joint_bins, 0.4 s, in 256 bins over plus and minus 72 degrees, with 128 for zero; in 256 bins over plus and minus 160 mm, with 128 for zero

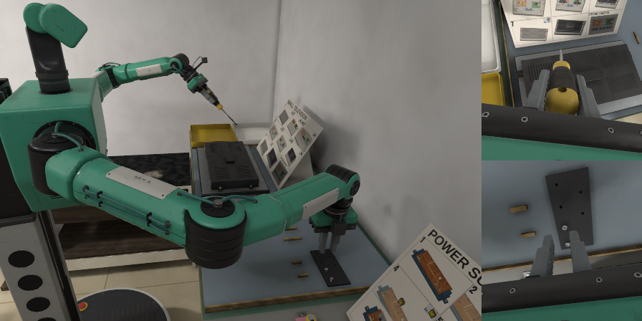R joints 85 50 -90 73 -92 85 -57, 693 -421 93, 0 0 -100, 98 -18 0, 21. L joints 86 80 -71 117 -91 59 9, 587 358 300, 62 -35 -70, -51 -86 -1, 33. Torso joints 649. Base. Camera 231 -962 684, 31 84 -45, 94 -34 3

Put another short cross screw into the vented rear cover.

125 128 125 124 129 122 125 49 128 128 128 128 128 128 128 0 129 128 128 128
